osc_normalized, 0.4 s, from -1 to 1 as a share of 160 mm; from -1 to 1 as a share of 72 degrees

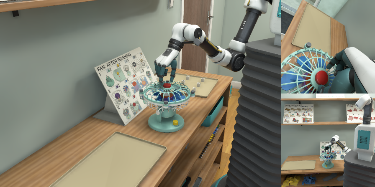R 487 -222 215, 0 0 -100, 98 21 0, 26, tips 16 18 124, 15 76 126, 6 43 74, -10 41 66, -21 40 59. Base. Camera 1081 652 627, -43 -81 -41, -88 48 -2

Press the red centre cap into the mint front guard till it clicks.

[0.000, 0.000, 0.000, 0.000, 0.000, 0.000, 0.89, -0.003, 0.097, 0.001, 0.002, -0.085, -0.004, 0.000, 0.000, 0.000, 0.000, 0.000, 0.000, -0.002, -0.007, 0.005, 0.000, 0.000, 0.000]
